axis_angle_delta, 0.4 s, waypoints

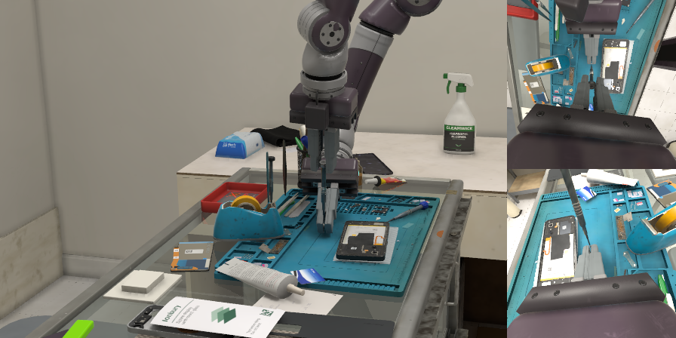R 463 121 25, -11 80 -59, 99 13 0, 2. L 453 164 142, 7 -22 -97, -100 2 -8, 14. Base. Camera 121 1414 486, 33 -91 -26, -94 -33 -3

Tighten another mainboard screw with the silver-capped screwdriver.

right gripper: 0.8
left position: 0.0 0.0 0.0; gripper: 0.0
base: 0.0 0.0 0.0
